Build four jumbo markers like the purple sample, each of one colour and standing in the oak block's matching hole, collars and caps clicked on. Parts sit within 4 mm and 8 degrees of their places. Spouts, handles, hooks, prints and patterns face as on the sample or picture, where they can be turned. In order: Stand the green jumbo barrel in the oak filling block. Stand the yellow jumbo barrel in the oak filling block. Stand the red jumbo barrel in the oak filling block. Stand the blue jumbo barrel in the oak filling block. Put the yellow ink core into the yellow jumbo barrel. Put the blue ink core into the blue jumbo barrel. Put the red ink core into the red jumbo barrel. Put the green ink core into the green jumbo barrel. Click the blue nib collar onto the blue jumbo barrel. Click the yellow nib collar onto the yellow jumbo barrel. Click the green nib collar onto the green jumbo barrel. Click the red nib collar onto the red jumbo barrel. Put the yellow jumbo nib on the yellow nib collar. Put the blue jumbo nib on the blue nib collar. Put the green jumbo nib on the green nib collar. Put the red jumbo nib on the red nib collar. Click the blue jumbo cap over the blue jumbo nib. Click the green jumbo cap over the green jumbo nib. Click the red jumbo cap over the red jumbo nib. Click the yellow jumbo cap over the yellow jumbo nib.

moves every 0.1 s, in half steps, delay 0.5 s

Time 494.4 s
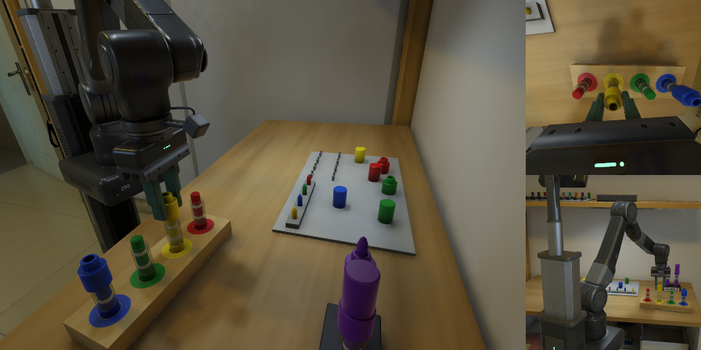C526 R457564351500600500467500406031e423446414

hold
R499506502
R499512502
R499514502
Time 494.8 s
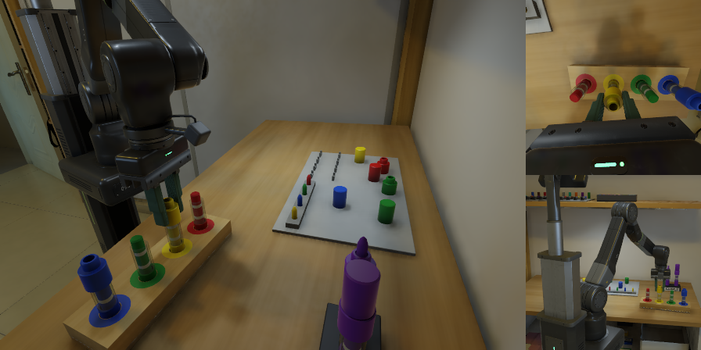C526 R457566351500600500467500406031e424447414

R499518502
R499524502
R499530504
hold
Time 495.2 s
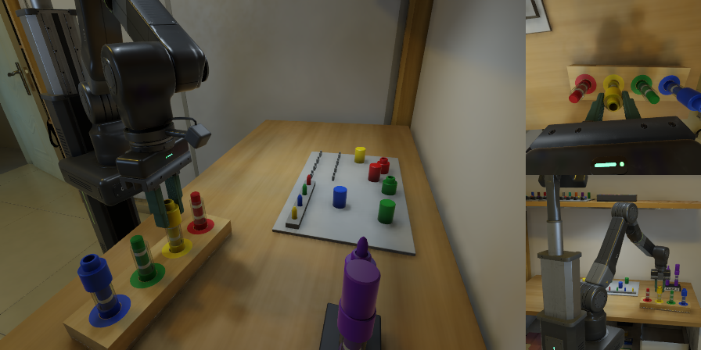C526 R457567351500600500467500406031e424448413

hold
R499514502
R499502502502500501514
R499498502
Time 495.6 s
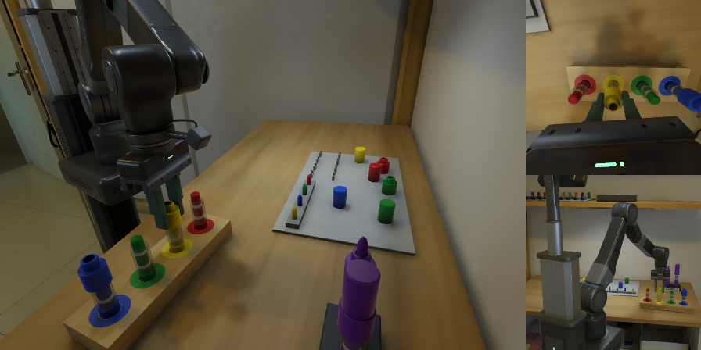C526 R457567351500600500467500406031e425448413

hold
hold
hold
hold
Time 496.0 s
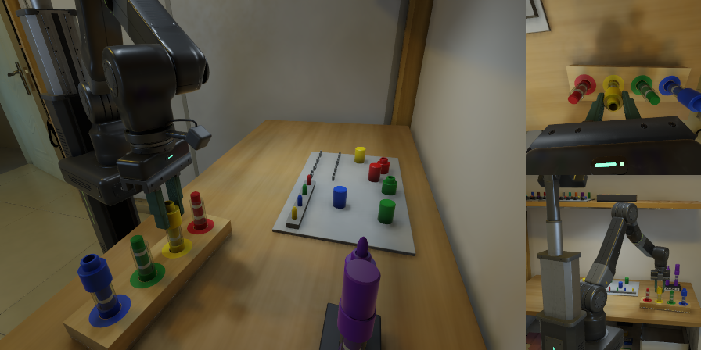C526 R457567351500600500467500406031e425448413

R499480502
R499460502500500500505
R502442505
R512436509
R537444520499500497500
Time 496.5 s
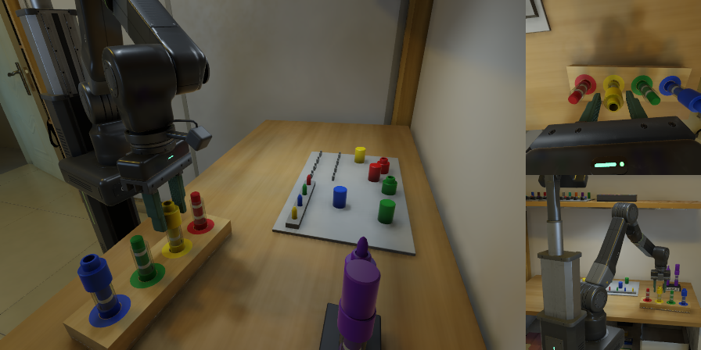C526 R457567351500600500467500406045e425448413

R567458533
R585474542499500497500
R594488545500500496500
R595496548498500495500
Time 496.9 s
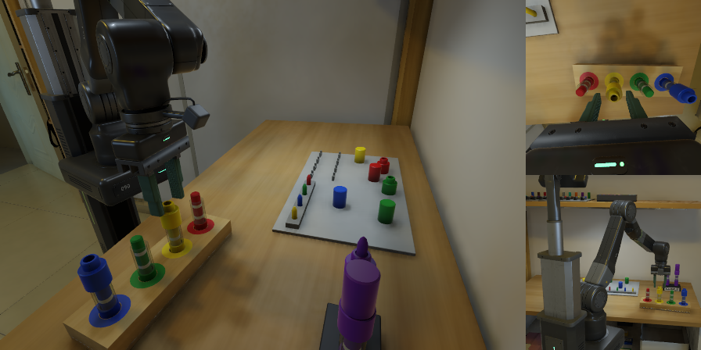C526 R458558351500600500467500406045e422445416

R595500548498500495500
R595504548498500493500
R596508546498500493500
R594512545498500493500
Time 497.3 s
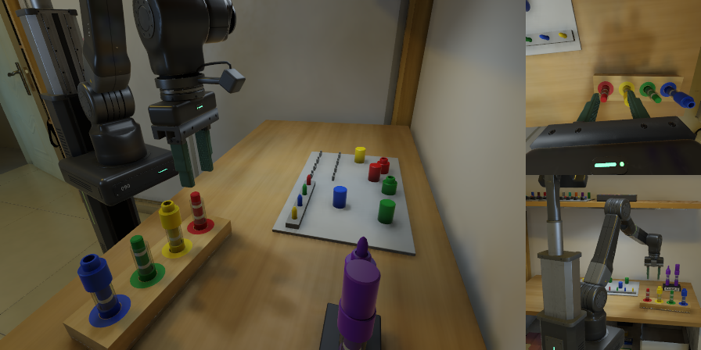C526 R473550358502600499467500406050e424443422

R594512545498500493500
R594512545498500493500
R594514545498500493500
R594516545498500493500
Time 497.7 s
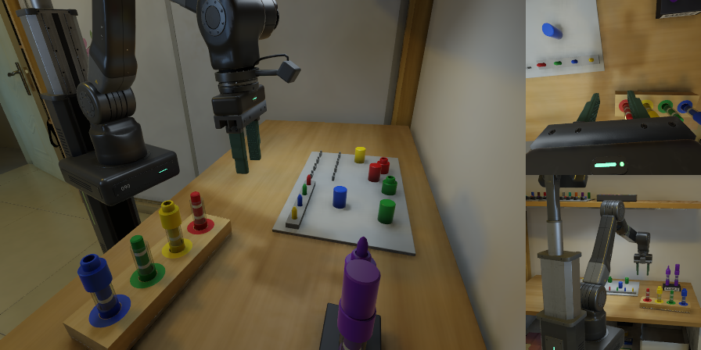C526 R494551368506600498467500406050e433446427

R594518545498500495500
R594520545498500495500
R592522545498500493500
R592522545498498493500
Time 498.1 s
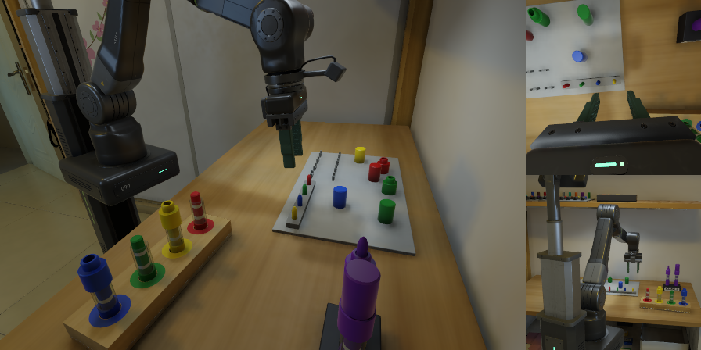C526 R514554378510599496467500406050e443451430

R592524545498498493500
R590528544498500493500
R588530543
R585534542500500496500
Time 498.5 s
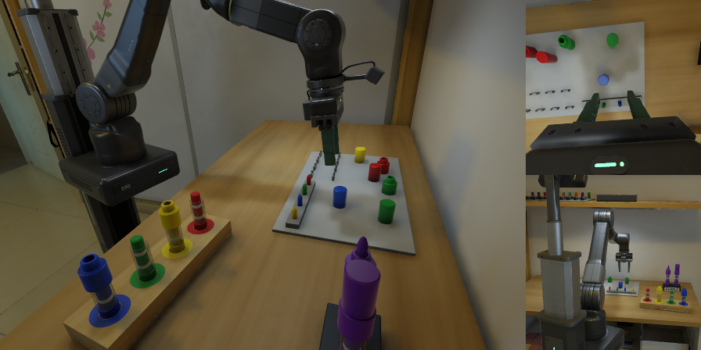C526 R535558388513599495467500406050e455459434

R576536537498500495500
R552534526
R529528515
R511518504
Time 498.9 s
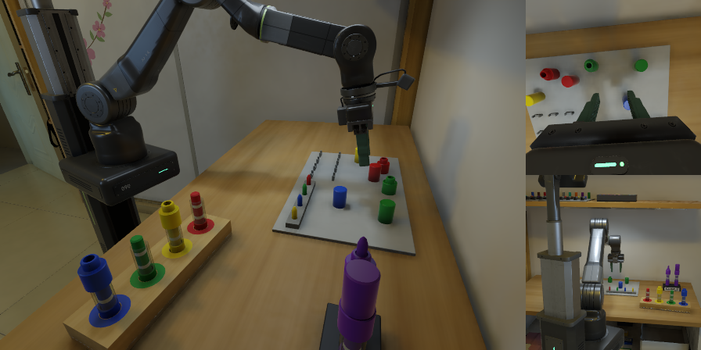C526 R555564397517598494467500406050e466470438

R502512501501500498500
R498508499
R496504499
R496502499
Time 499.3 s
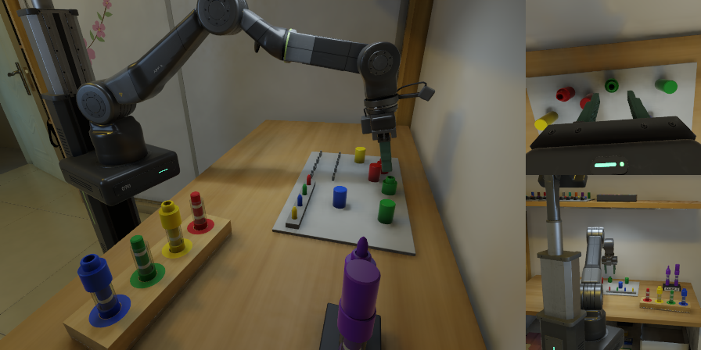C526 R570572404519598493467499406050e476484442

hold
hold
R498498499
hold
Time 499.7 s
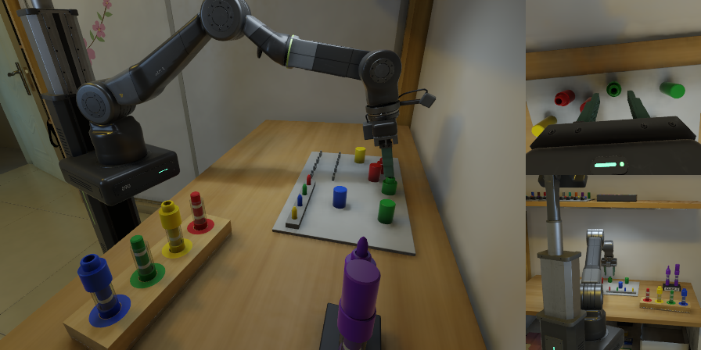C526 R571575405520598493467500406050e478487442

hold
hold
hold
R496498499
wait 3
R499512497
R503526499
R505542498
R508546496
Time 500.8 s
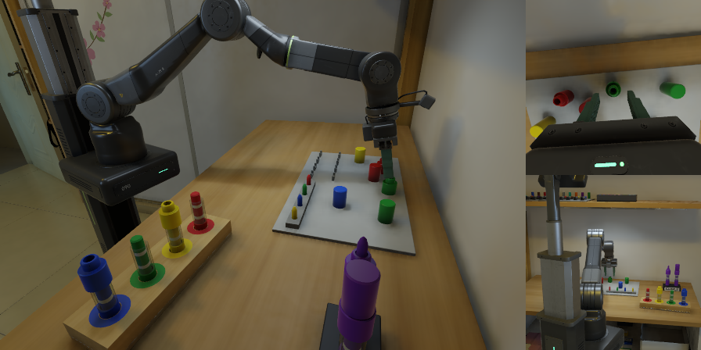C526 R571576404520598493467500406050e478487442

R506538496
R503524497501500498500
hold
hold
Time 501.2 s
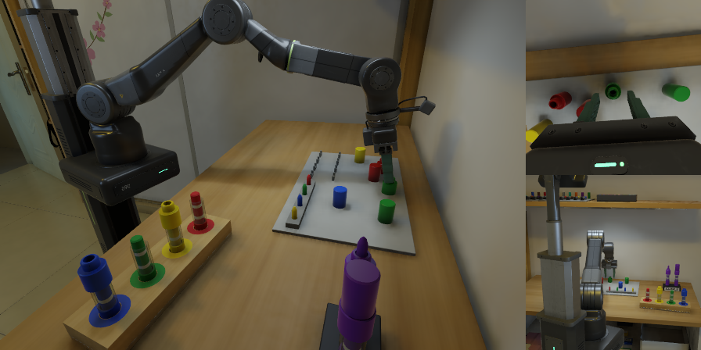C526 R571580404519598493467500406050e479489442

R497498501
R497498501500500500470
hold
hold
